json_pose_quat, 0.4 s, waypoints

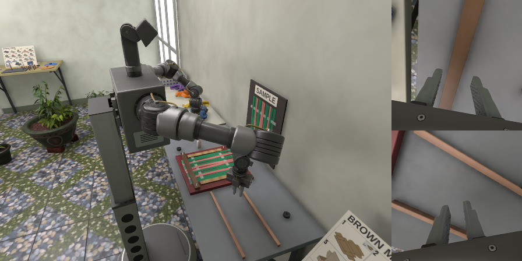R 405 -315 92, 0 0 -100, 60 -80 0, 21. L 481 392 64, -1 0 -100, -13 -99 1, 46. Base. Camera -61 -970 908, 32 80 -51, 92 -38 -3
{"right": {"position": [0.405, -0.315, 0.092], "rotation": [0.000, 0.949, 0.317, 0.000], "gripper": 0.021}, "left": {"position": [0.481, 0.392, 0.064], "rotation": [0.002, 0.998, -0.067, -0.005], "gripper": 0.046}, "base": [0.000, 0.000, 0.000]}

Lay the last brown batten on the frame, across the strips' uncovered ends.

{"right": {"position": [0.404, -0.315, 0.092]}, "left": {"position": [0.485, 0.393, 0.018], "rotation": [0.000, 0.997, -0.079, 0.000]}}
